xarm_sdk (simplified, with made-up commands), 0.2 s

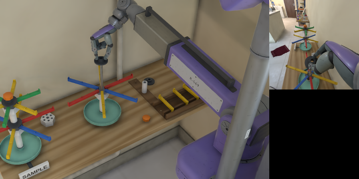R 666 175 327, -44 25 -86, 50 87 0, 4, tips 16 29 122, 15 64 122, 7 33 76, -8 29 69, -17 31 61. Base. Camera -457 808 1297, 61 -44 -66, -56 -83 3
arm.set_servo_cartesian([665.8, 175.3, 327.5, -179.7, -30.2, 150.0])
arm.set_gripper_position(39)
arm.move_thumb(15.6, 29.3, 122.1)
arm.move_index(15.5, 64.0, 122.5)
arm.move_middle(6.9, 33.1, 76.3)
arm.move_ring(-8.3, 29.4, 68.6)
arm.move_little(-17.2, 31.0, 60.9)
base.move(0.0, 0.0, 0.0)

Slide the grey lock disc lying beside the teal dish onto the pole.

arm.set_servo_cartesian([665.7, 175.5, 316.7, -179.7, -30.2, 150.0])
arm.set_gripper_position(0)
arm.move_thumb(16.3, 34.2, 120.9)
arm.move_index(15.8, 60.5, 122.4)
arm.move_middle(6.9, 33.2, 75.9)
arm.move_ring(-8.0, 29.2, 66.9)
arm.move_little(-16.4, 31.1, 61.5)
base.move(0.0, -0.1, 0.0)
